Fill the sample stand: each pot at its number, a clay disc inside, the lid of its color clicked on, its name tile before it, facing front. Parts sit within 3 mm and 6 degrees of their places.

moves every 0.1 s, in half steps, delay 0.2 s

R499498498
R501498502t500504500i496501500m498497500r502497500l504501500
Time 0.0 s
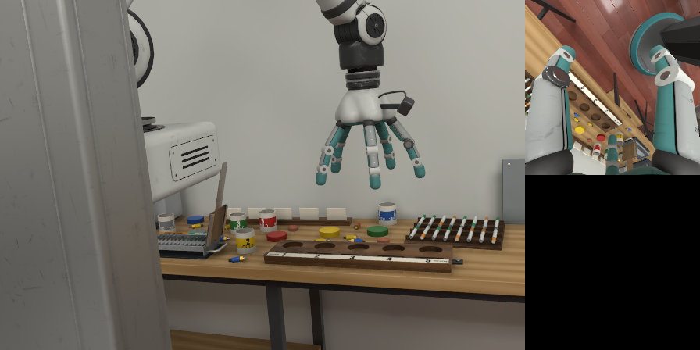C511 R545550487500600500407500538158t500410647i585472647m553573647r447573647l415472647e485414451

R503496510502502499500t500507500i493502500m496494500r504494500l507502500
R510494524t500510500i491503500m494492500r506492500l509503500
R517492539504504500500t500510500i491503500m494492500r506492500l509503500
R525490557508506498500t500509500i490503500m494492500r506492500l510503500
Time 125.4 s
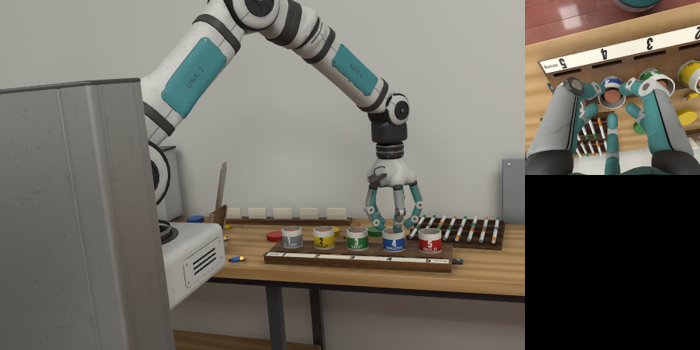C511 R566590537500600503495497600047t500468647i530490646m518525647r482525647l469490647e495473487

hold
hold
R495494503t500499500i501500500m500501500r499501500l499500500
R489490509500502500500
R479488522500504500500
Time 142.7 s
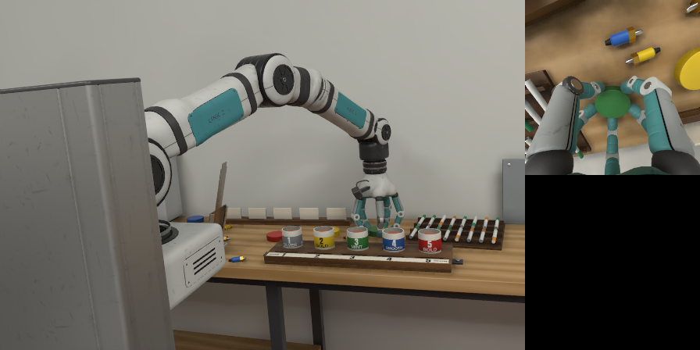C511 R567607581500600500506500600050t500468646i531490646m520527647r480527646l469490646e502506513

Rr513483491
Ri480507491l519506491
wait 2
R499492498
R498482497
R498466497498498501500
R496452493
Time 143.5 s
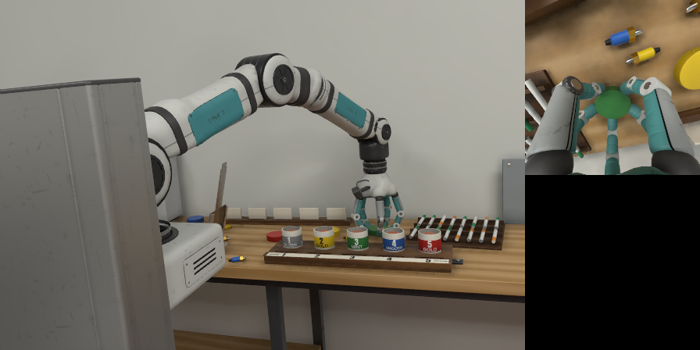C511 R567607581500600500506500600049t500468646i531490646m519526646r481526646l470491646e502506513

R490440483497494502500
R482436467493492504500
R474442450490490506500
R465454435488488507500
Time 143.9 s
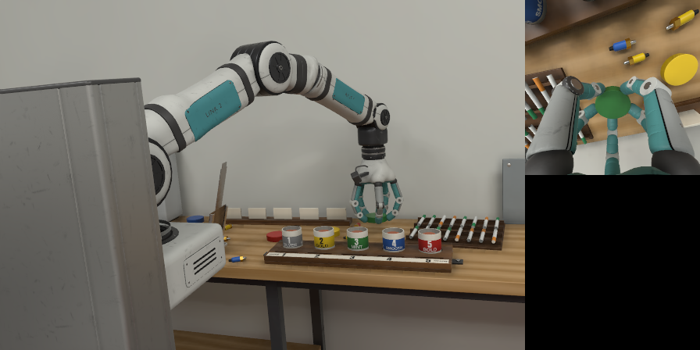C511 R566596579498600498502502600049t500468646i531490646m519526646r481526646l470491646e500501511

R459468422488486507500
R455478415488486507500
R456486417488488507500l519505491
R459492424490490506500
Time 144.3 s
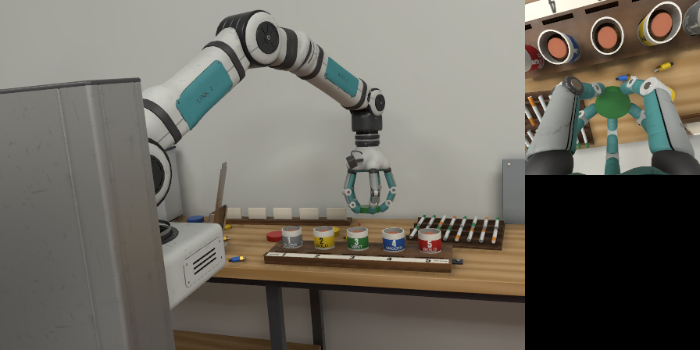C511 R558588564494599490493510599049t500468646i531490646m519526646r481526646l470491646e496487505

R468500440491492505500
R476506454493494504500
R485512472
R492512486
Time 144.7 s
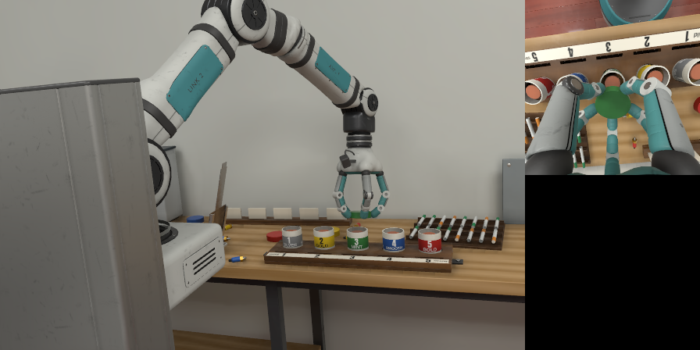C511 R550587549491598483485516598049t500468646i531490646m519526646r481526646l470490646e491477498

R496508493
R500504496
hold
hold
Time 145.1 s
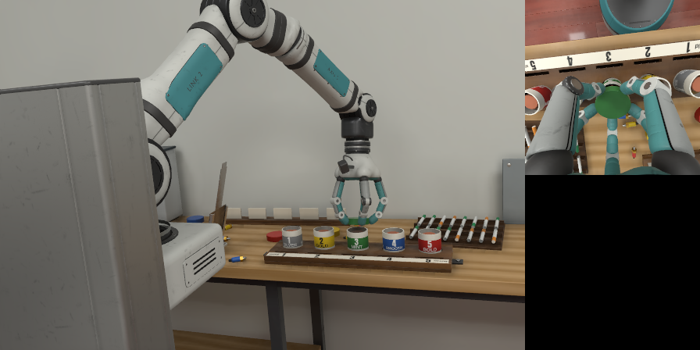C511 R548589546491598481484517597049t500468646i531490646m519526646r481526646l470490646e491476497

hold
R497506499501500502500
R497512499
R498510497
R497506495
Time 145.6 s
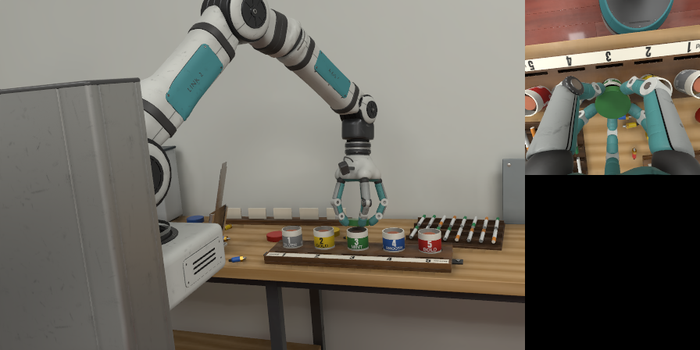C511 R548590546490598482484517597049t500468646i531490646m519526646r481526646l470490646e491476498

R495502491505500497500m488482490r514484491l519505492
R495500489510500494500
R495502489518500491500
R495506491523500488500
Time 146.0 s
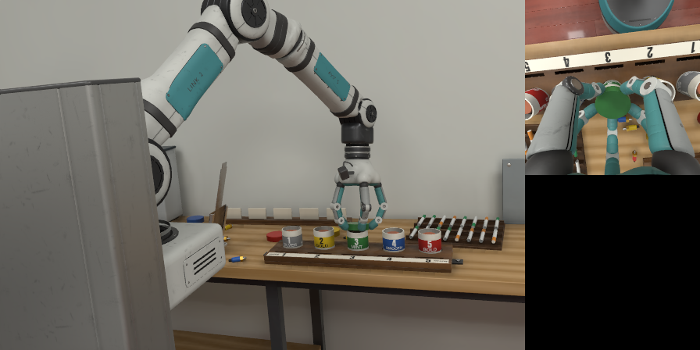C511 R548592545491598484484515598049t500468646i531490646m519526646r481526646l470490646e491476497

R497506495522500489500
R499502498515500493500
R500500500
R499500498
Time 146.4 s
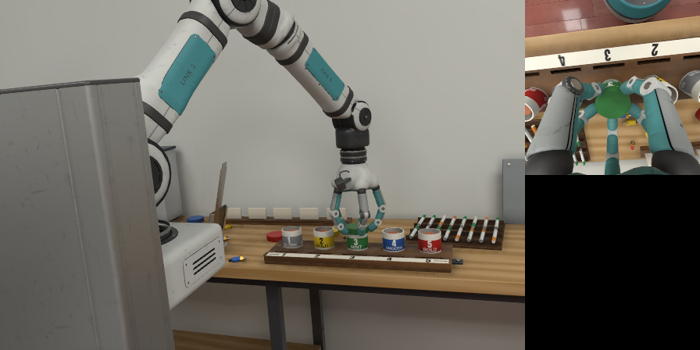C511 R548593545499600499485501599049t500468646i531490646m519526646r481526646l470490646e488470492

hold
hold
R499506498t500518492i475509487m484478487r517480488l524506489
R499516498501498497500t500529484i461513474m476466474r525468475l538511476
R499518498t500535478i455515464m472461464r529463466l544513466
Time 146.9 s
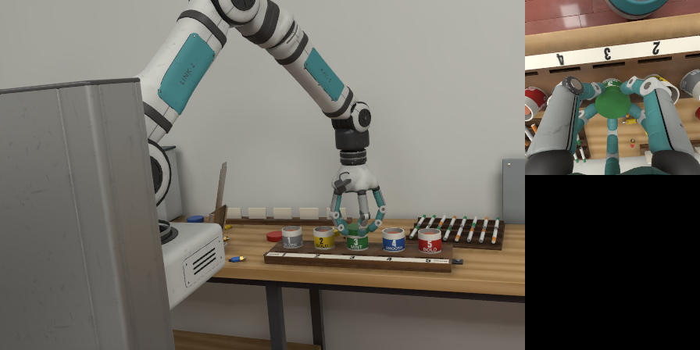C511 R548594545499600500485500599049t500468646i531490646m519526646r481526646l470490646e487469491

R499520498500500500500t500535477i454516463m472461463l544513466
R499522498m472461464r528463466
R497520499i455515465m472462465r527462465l544513466
hold
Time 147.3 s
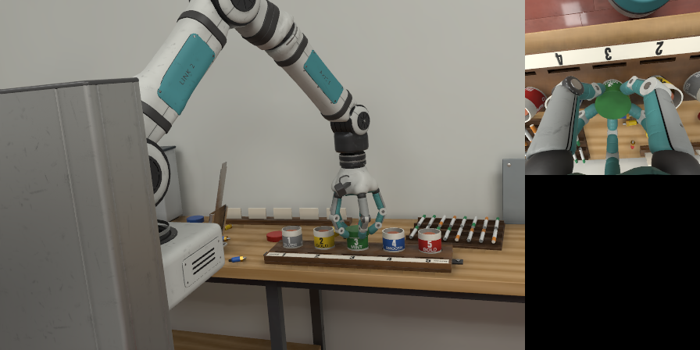C511 R548595545501600500484500599047t500469645i530490645m519526645r482525645l471491645e488470492

hold
R497510499t500519491i474509486m484477486r516478486l526508486
R499502498t500500501i499500500m500499500r501500500l501500500
R499502498t500499500i500500501m500500501r500500501l500500501
Ri500501500m500501500r499500500l500501500
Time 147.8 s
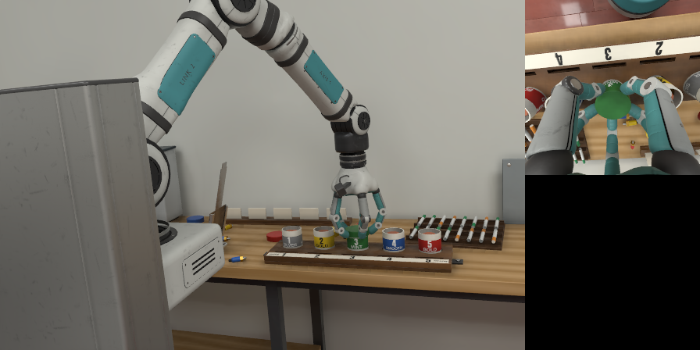C511 R548595545500600500484500599048t500469645i531490645m519526645r481525645l470491645e488470492

Rt500500499i499501500l500500499
Rt500500499i500500499m500500499r500500499l500500499
Rt500496500i503499500m502503500r498504500l496499500
Rt500494500i505498499m503504500r497506500l494498500
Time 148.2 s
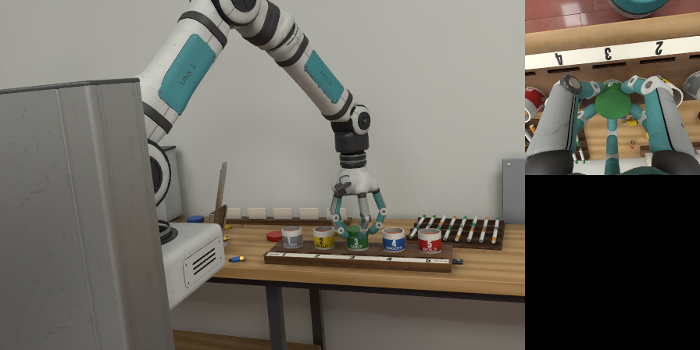C511 R548595545500600500485500599052t500466646i533489646m520528646r480527646l468490646e488470492

Rt500494501i505498500m503504501l494497501
R499496498t500497501r498503501l496498501
R499490498i501500501
R499482498
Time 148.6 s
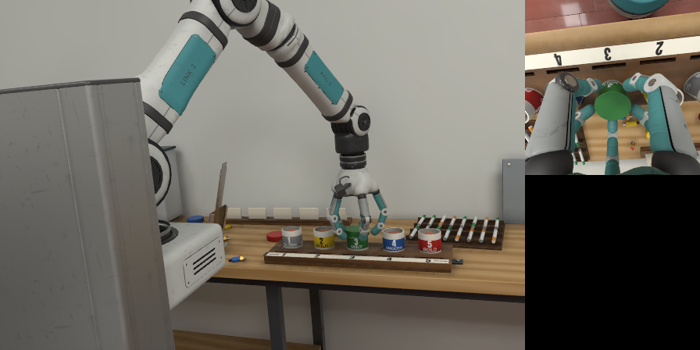C511 R548596545500600500485500599063t500460646i537488646m523532646r477532646l463488646e488470492

R497470499
R496458505500502500500t500498500i502499500m501502500r499501500l498499500
R493454519500504500500t500494500i505498500m503505500r497504500l495498500
R488460533500504500500i505498500m503505500l495498500
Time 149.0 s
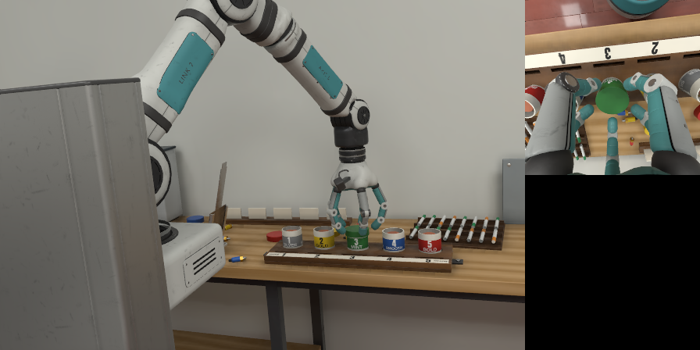C511 R547591545500600500485500599064t500460646i538488646m524532647r476533647l462488646e487468491

R481472554500506500500i504499500
R478484572500510500500
R472496585500512500500r499501500
R469504591500512500500
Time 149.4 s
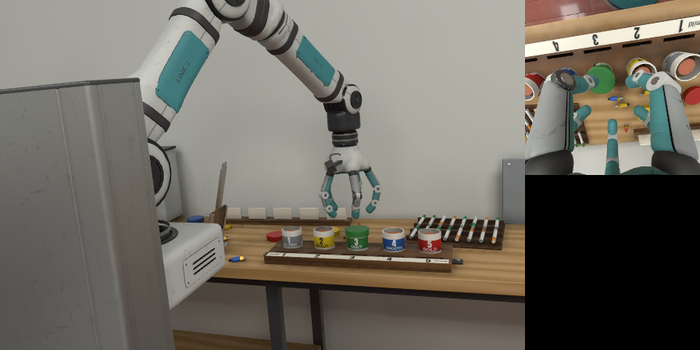C511 R545584554500600500489500599075t500454646i543486647m527537647r474536647l457486647e484467492

R469510591501512502500
R471518588503512501500
R476530573502510499500
R482540555502508499500
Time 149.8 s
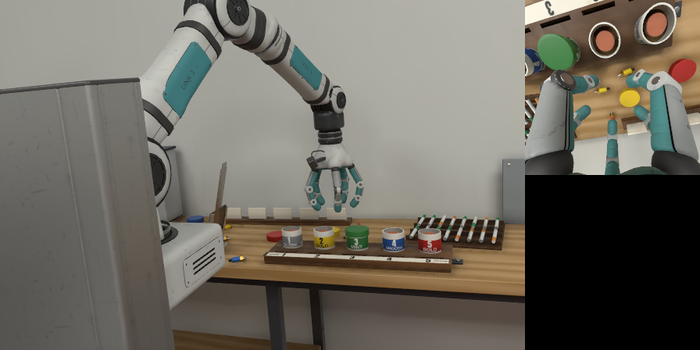C511 R538585574500600500498500600076t500454646i544486647m527537647r473537647l457486647e483474502

R488542533502506499500
R494540518501504502500
R497530507501502502500
R500518500502502499500
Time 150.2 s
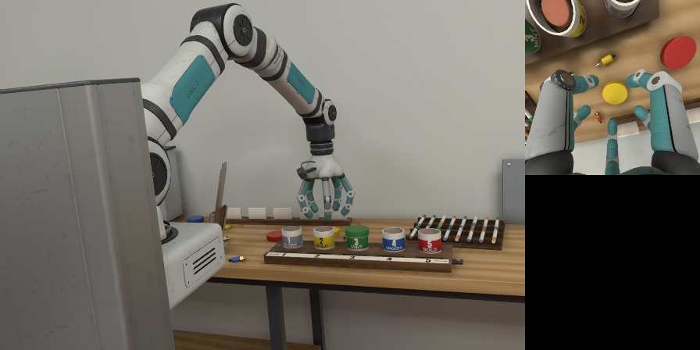C511 R535594585500600500504500600076t500454646i544486647m527537647r473537647l457486647e484482510

R499508498
R501504497
hold
hold
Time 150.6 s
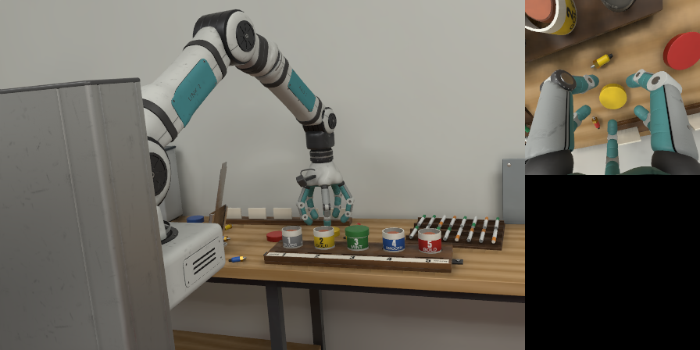C511 R535598586500600500505500600076t500454646i544486647m527537647r473537647l457486647e484485512

hold
R501500502t500503500i497501500m498497500r502497500l503501500
R503506505t500505500i495501500m497496500r503496500l504502500
R506516510t500501500i499500500m499498500r501499500l501501500
R507524512t500505499i493502498m496493498r505494498l507502498
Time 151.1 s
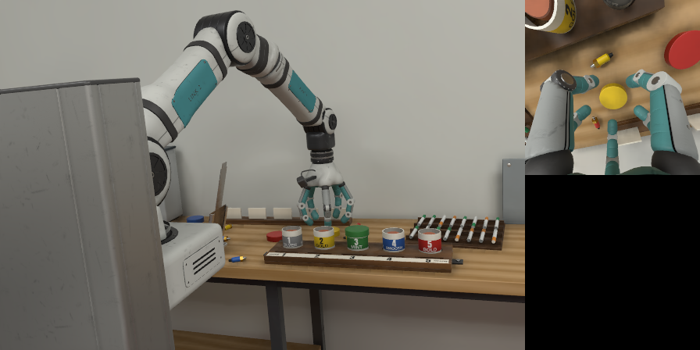C511 R535599586500600500505500600073t500456646i542486647m526536647r474536647l458486647e485485513

R505530509t500501500i499501500m499499500r501499500l501500500
R502530503t500504499i494502499m496495499r504495499l506502499
R501522502500502500500t500500501i501500501m501502501r499501501l499500501
R501514497
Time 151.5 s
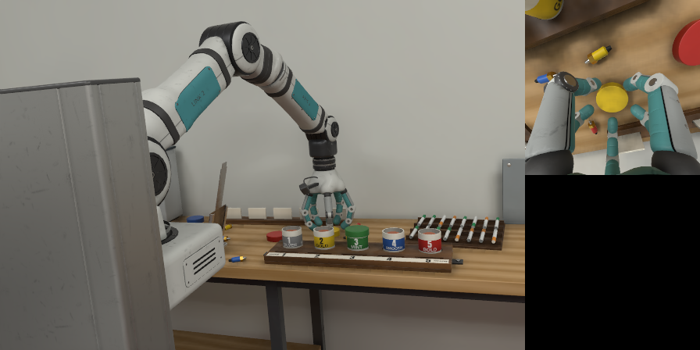C511 R536605589500600500505500600064t500459646i538488646m523532646r477532646l462488646e486490515

hold
Rm501501500
R499498498
Rt500504500i497501500m498497500r502497500l503501500
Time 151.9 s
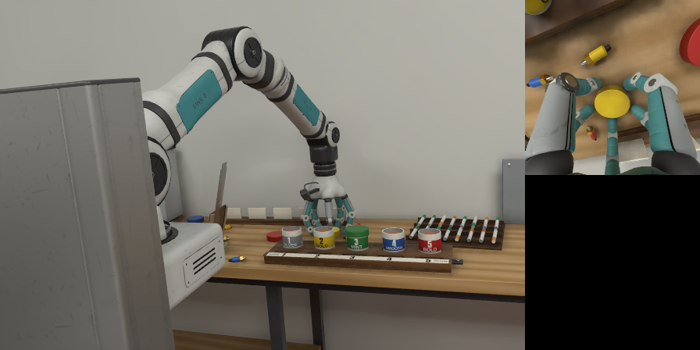C511 R537607589500600500506500600065t500459647i538488646m524533647r476533647l462488647e487492516

Rt500508500i493502500m496494500r504494500l507502500
Ri490503500m494491500r506491500l510503500
Rt500506500i495501500m497496500r503496500l505501500
Rt500503500i495502500l505502500
Rt500506498i493503497m495494497r505493497l507503497
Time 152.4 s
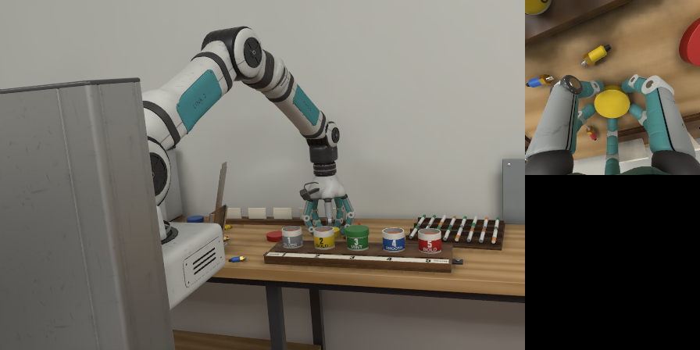C511 R536607589500600500506500600054t500466647i533489647m521528647r480528647l467489647e487492516

Rt500512495i485505493m490487493r510486493l515505493
Rt500516492i479507489m486481489r514480489l522507489
Rt500515493i480506490m487482490
Rr513482490
R499500498
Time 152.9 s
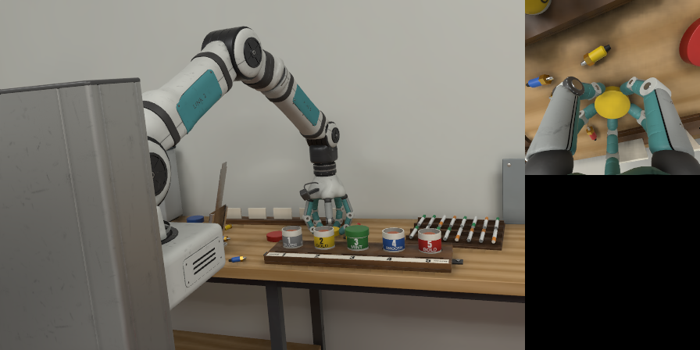C511 R536607589500600500506500600049t500469646i530491646m519527646r481527646l469490646e487492516

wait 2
R501492497
R501482497
R501468497498496501500
R499456494497494502500
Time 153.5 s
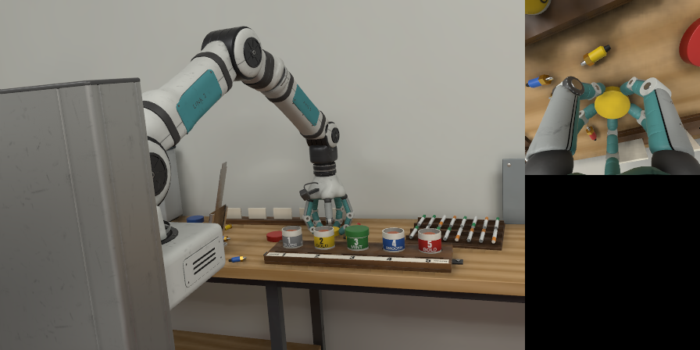C511 R536607589500600500506500600049t500469646i530491646m519526646r481527646l469490646e487492516

R497444483495488503500
R495436468493482504500
R491440447491478505500
R488450430490476506500
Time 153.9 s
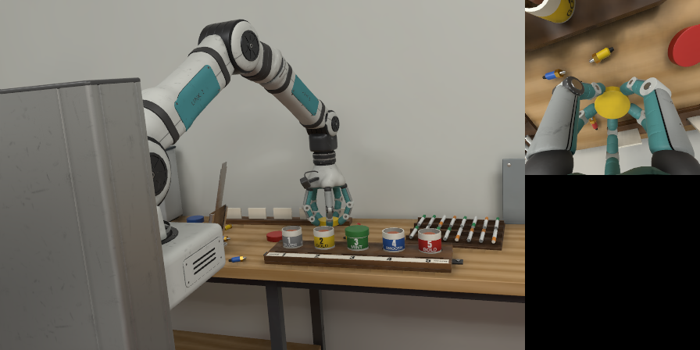C511 R536598587499600498501502600049t500469646i530491646m519526646r481527646l469490646e486488514

R486464415488474507500
R484476409485472507500
R485486413487474506500
R485492425490478506500i480504491m486483491r514482490l520507490
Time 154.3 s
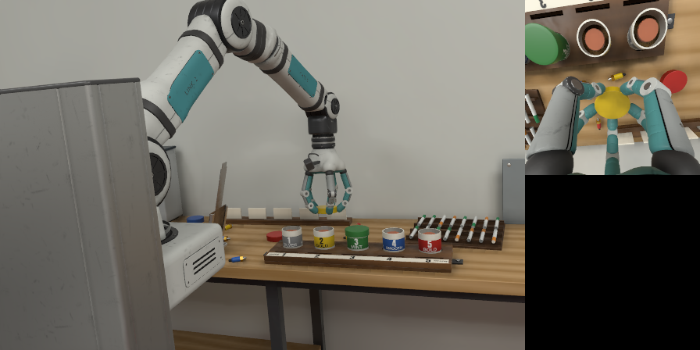C511 R534588573496599490483509598049t500469646i530491646m519526646r481527646l469490646e483478506

R489500439491484505500
R492508453494490501500
R494514471496494500500
R496512486
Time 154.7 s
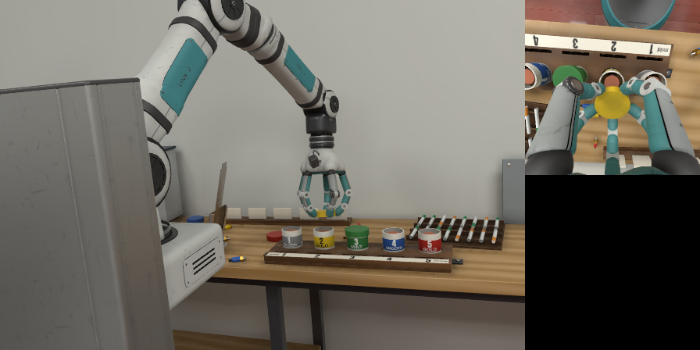C511 R531586557494598482467515593049t500469646i530490646m519526646r481527646l469491646e481471500

R500508496
R499504498
hold
hold
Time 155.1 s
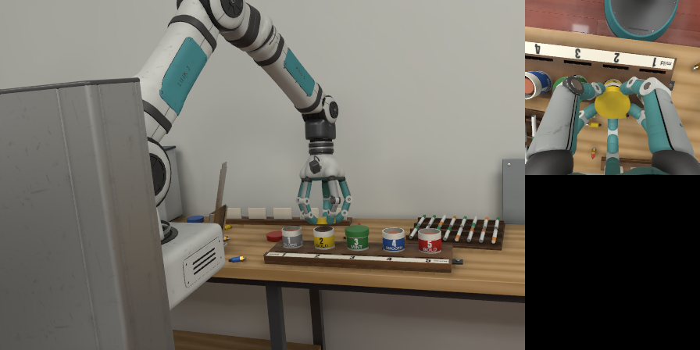C511 R530589553494598480464517592049t500469646i530490646m519526646r481527646l469491646e481471499

hold
R500506500
R499512503
R500512500i481506492m486484491r513481490
R499506494503500501500
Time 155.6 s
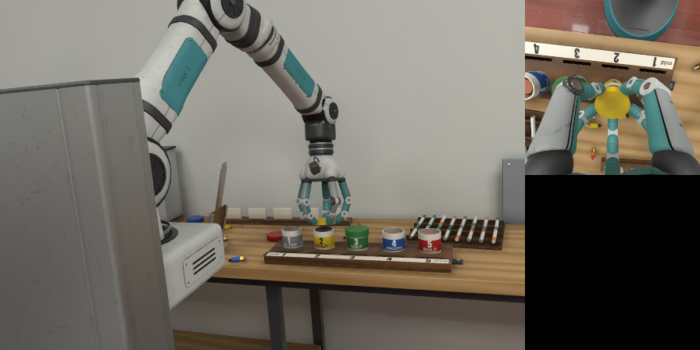C511 R530590553495598480464517592049t500469646i530490646m519526646r481527646l469491646e481471500

R498502489506500499500
R497500488510500497500
R497504490520500495500
R498506492526500493500
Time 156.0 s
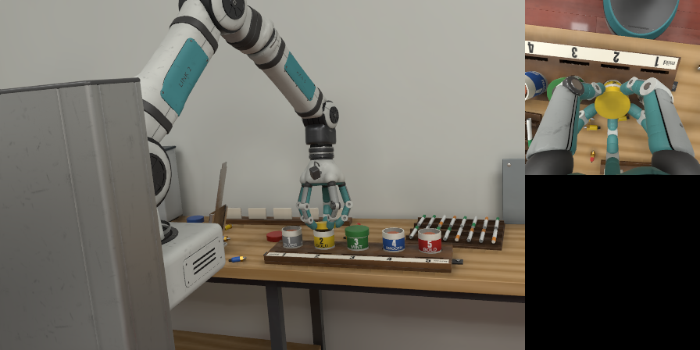C511 R530592553495598482464515592049t500469646i530491646m519527646r481527646l469491646e481471499

R499504494522500494500
R500502496514500496500
R502502499508500498500
hold
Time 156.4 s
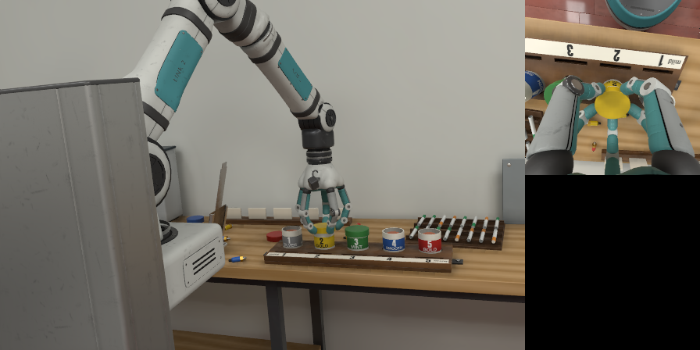C511 R529593552499600497465503593049t500469646i530491646m519527646r481527646l469491646e479466494

R499498498
hold
R499500498t500518492i475506488m483479487r516477486l525508487
R499506498t500528484i463511476m475468475r524466474l538512475
R499514498t500533480i457513468m472463468r527462466l543514468
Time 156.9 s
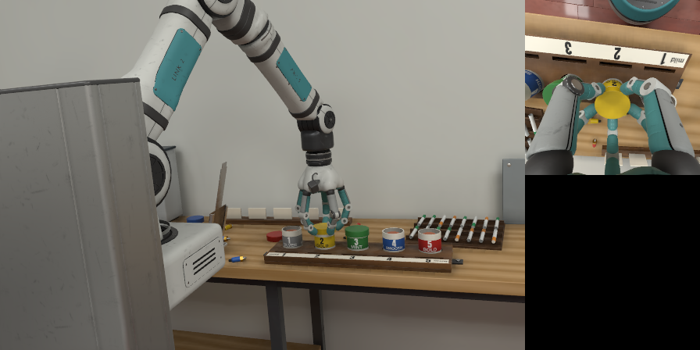C511 R529594552500600500464500593049t500469646i530491646m519527646r481527646l469491646e478465493

R499518498l543514467
R499520498i458512470m473465469
R499522498t500533479i457512469m472464468r528462466l544515467
Rt500527485i465511477m478470477r523469477l536512477
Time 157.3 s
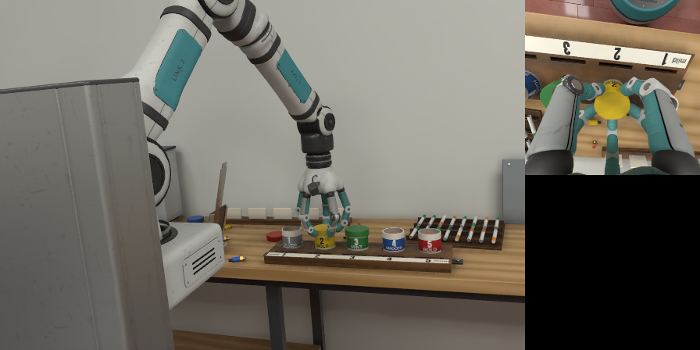C511 R529595552500600501464500593047t500469646i529491645m518526645r481526646l470490645e479466493

R499512498t500510496i486504495m492488495r509488495l514504495
R499502498t500499500i500500501m500500501r500500501l500500501
R499502498m500501500l499500500
Rt500499500i500500499r500500499
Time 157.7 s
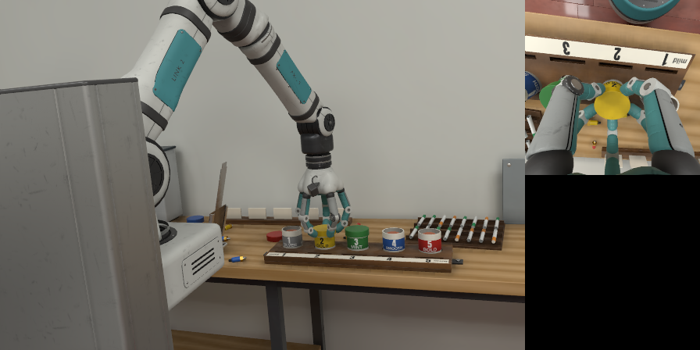C511 R529595552500600501465500594048t500469646i530491645m519526645r481526646l469490646e479466494

Ri500500499m500500499r500501499l500500499
Rt500498500i502500499m501502500r499502499l498500500
Rt500495500i505498500m503505500r497505500l495499500
Rt500494500i506497500m504506500r496505500l494498500
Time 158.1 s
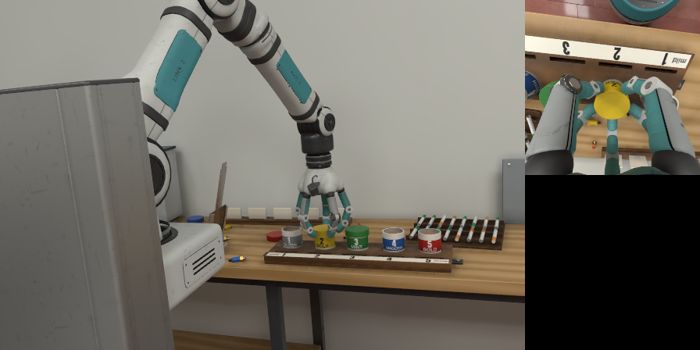C511 R529595552500600500465500594052t500466646i532490646m520527646r480527646l467489646e479466493

Ri505498501m502504501r498503501l496499501
R498496497i502499501m501501501
R499490498
R499484498
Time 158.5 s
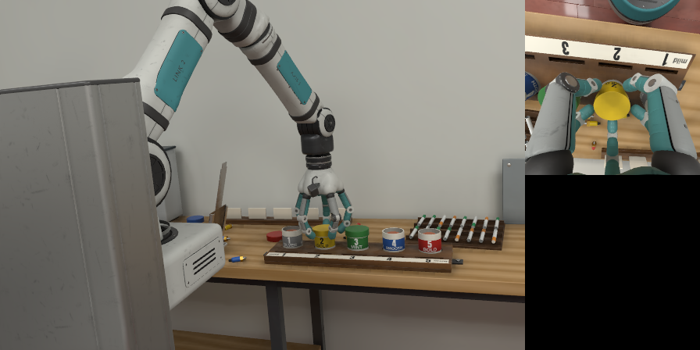C511 R529596552500600500465500593064t500460646i537488646m523532646r477532646l462488646e479466494

R500470500500502500500
R495460503500504500500t500498501i502499500m501502500r498502500l498499500
R486460516500506500500t500495501i506498500m504505500r496505500l495498500
R476466529500510500500t500495500
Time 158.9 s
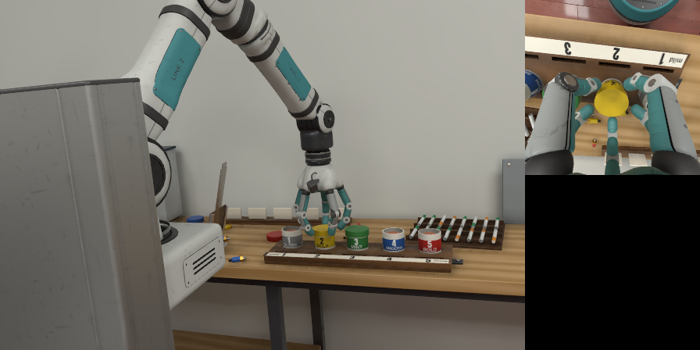C511 R529592552500600500465500594064t500460646i538488647m523532647r477532647l462488647e478465492

R462478545500514500500
R449490559500518500500
R441500569501520502500
R437506573501524502500
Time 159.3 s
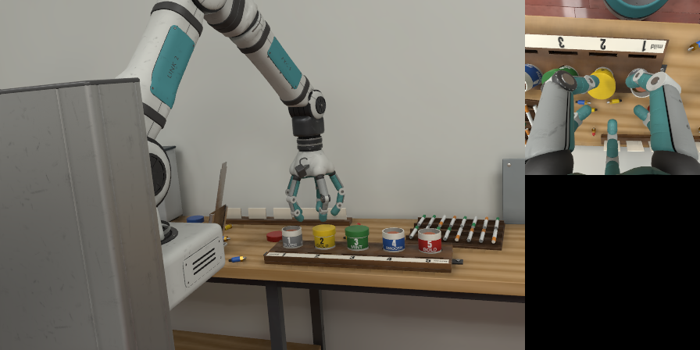C511 R524585558500600500472500596075t500455647i543486647m527537647r473537647l457486647e474463492

R437512573500524500500
R439516572500524500500
R447522563501522502500
R456530550503518501500
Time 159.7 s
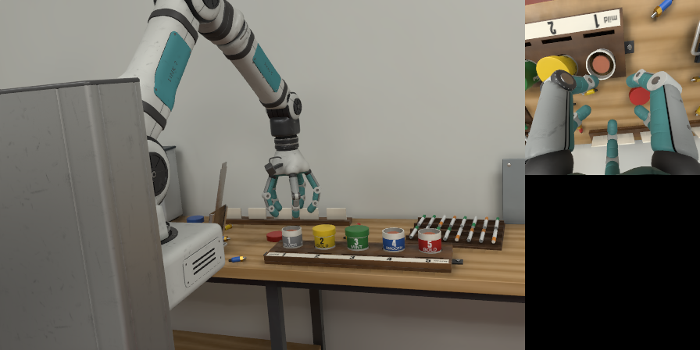C511 R511587574500600500489500599076t500454646i544486647m527537647r473537647l457486647e470466501

R470536535503512501500
R481536519500508500500
R493528507500506500500
R498518501503504501500
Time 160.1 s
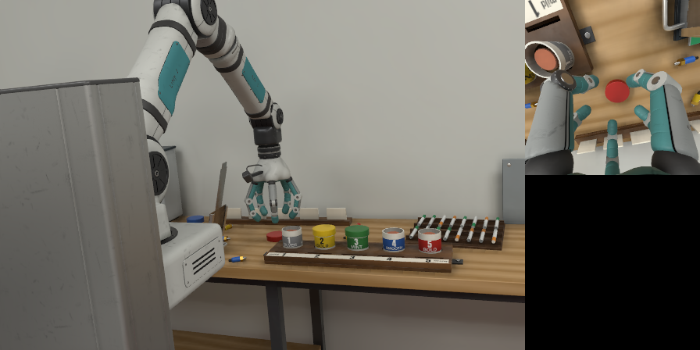C511 R501593586500600500502500600076t500454646i544486647m527537647r473537647l457486647e468472509

R502508499
R501504497
R501500497500500500500
hold
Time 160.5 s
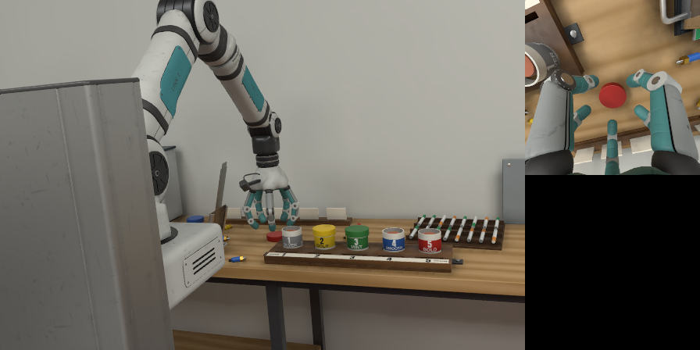C511 R500598587500600500506500600076t500454646i544486647m527537647r473537647l457486647e468474511

hold
hold
hold
R503498498
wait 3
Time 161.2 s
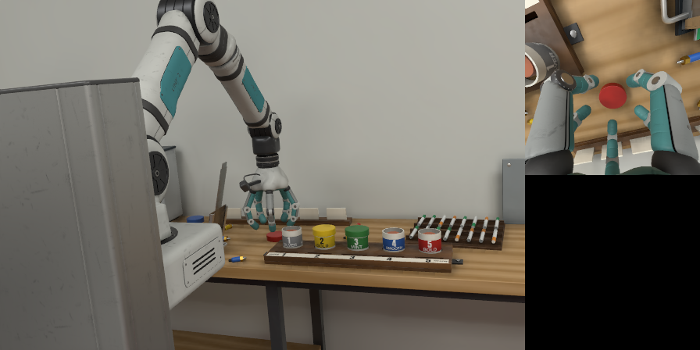C511 R500598587500600500506500600076t500454646i544486647m527537647r473537647l457486647e468475512

R502502499t500503500i496501500m498497500r502497500l504501500
R504508502t500501500i498501499m498498499r502498499l503501499
R507516507t500506499i491503498m494492498r506492498l510503498
R511524510t500502500i498501500m499498500r501498500l502501500
R509530506t500503500i496501500m498497500r502497500l504501500
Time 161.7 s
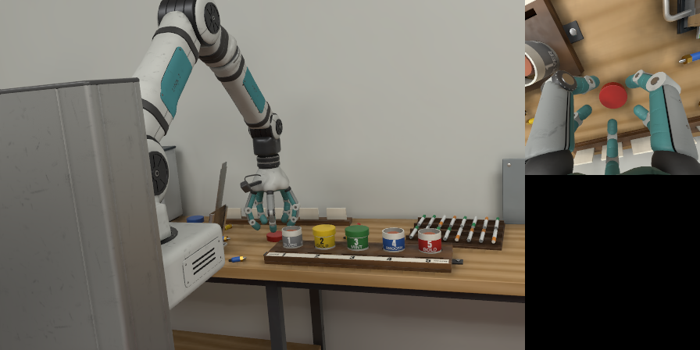C511 R500599588500600500506500600072t500456646i542486647m526536647r474536647l459487647e469475512

R504530502t500508498i489503497m493491497r507491497l511503497
R502522499t500501500i499500500m499499500r501499500l501500500
R501512497t500498501i503499501m502503501r498503501l496499501
R501506497i507498502m504506502l492498502
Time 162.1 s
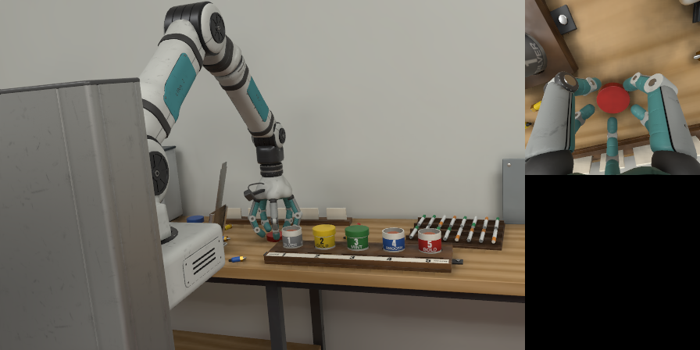C511 R502605590500600500506500600061t500461646i536488645m522530645r478530646l465489646e471480516

Ri504499501
hold
Rt500502500i499500500m499499500r501499500l501500500
Rt500505500i495502500m497496500r503496500l505502500
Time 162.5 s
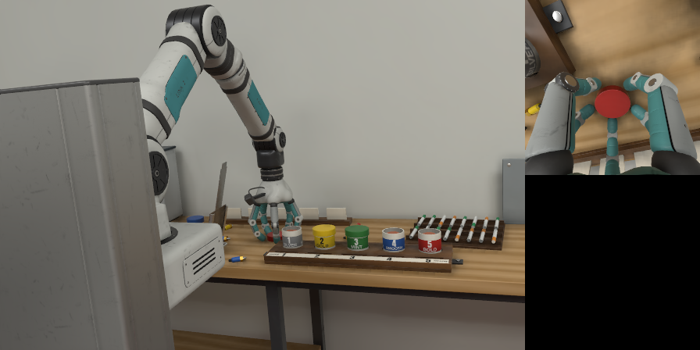C511 R502607590500600500506500600066t500459647i539487646m524533646r476533646l462488646e471481516

Rt500509500i492503500m495493500r505493500l508503500
Ri490503500m494491500r506492500l509503500
Rt500506498i492502498m495493498r505493498l508502498
Rt500511496i486505494m491488494r509488494l515505494
Rt500515493i480507490m488483490r512483490l520507490
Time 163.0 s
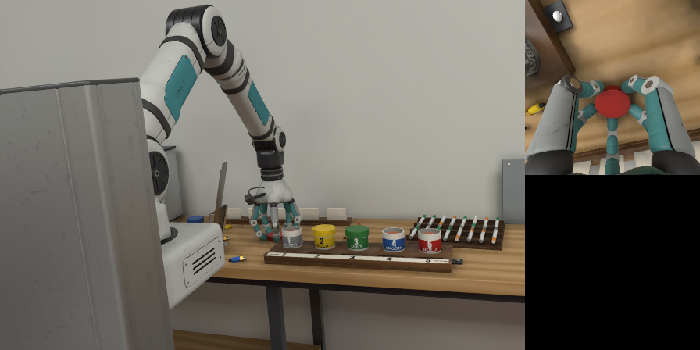C511 R502607590500600500506500600052t500466647i533490647m520528647r480527647l468490647e471481516

Rr512484491
Rl519506491
hold
hold
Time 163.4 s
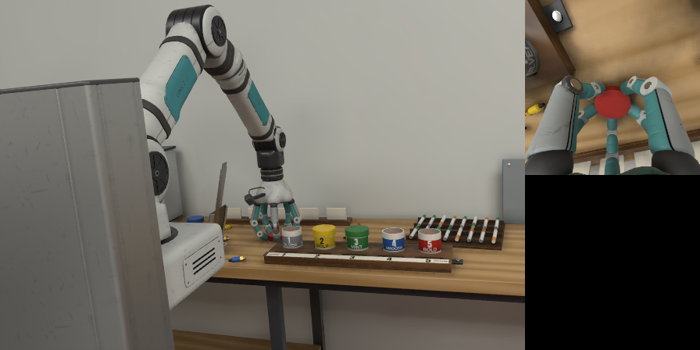C511 R502608590500600500506500600048t500468646i531490646m519526646r481525646l470490646e471481516

R501490497r512485492
R501480497
R502464496
R509450492498500501500
R523442484497500502500
R538440474497498502500
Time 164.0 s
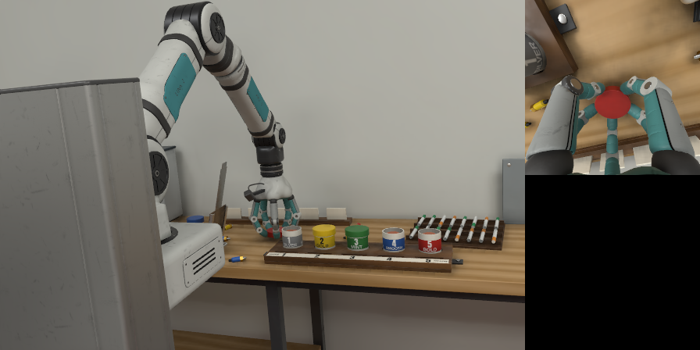C511 R502604590500600500506500600048t500468646i531490646m519526646r481526646l470490646e470479515

R554446462497498502500
R567456452497498502500
R579468445495498503500
R585478439495496503500
